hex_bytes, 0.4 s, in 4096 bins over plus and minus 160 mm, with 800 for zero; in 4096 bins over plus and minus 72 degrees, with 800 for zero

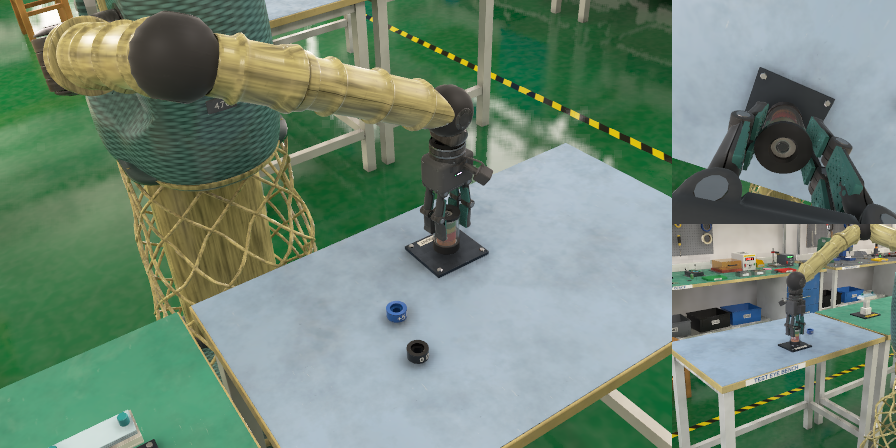R 136 777 1054, 0 100 1, -81 1 -59, 48. Base. Camera 852, -6 59 81, 100 9 0

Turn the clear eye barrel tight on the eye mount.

7FA81C803807801BA5A36800800800
